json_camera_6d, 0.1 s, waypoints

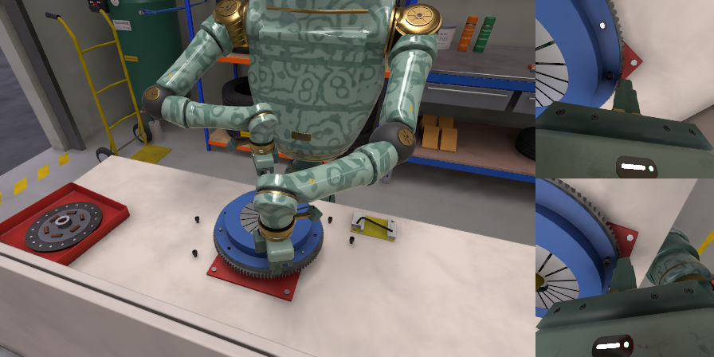R -15 15 903, 1 80 60, -19 -59 79, 0. L 19 198 660, 1 80 60, 17 59 -79, 0. Base. Camera 642, -1 -80 -60
{"right": {"position": [-0.015, 0.015, 0.903], "rotation": [-0.983, 0.121, -0.142, -0.186, -0.588, 0.787], "gripper": 0.000}, "left": {"position": [0.019, 0.198, 0.660], "rotation": [0.985, -0.115, 0.129, 0.172, 0.591, -0.788], "gripper": 0.000}, "base": [0.000, 0.000, 0.000]}

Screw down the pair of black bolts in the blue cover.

{"right": {"position": [-0.028, 0.017, 0.901], "rotation": [-0.983, 0.120, -0.140, -0.184, -0.589, 0.787], "gripper": 0.000}, "left": {"position": [0.031, 0.197, 0.664], "rotation": [0.985, -0.116, 0.130, 0.174, 0.591, -0.788], "gripper": 0.000}, "base": [0.000, 0.000, 0.000]}
